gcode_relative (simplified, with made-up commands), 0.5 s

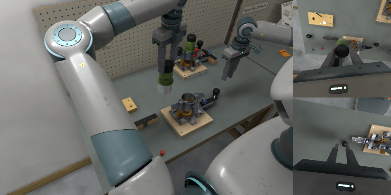R 497 -419 146, 0 0 -100, 0 100 0, 31. L 534 -59 312, 0 0 -100, 25 -97 0, 53. Base. Camera 38 309 761, 61 -34 -71, -49 -87 0

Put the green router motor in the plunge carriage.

T2 G91 G1 X-42.4 Y-76.6 Z-27.3 A0.2 B0.1 C-0.5 S42.6
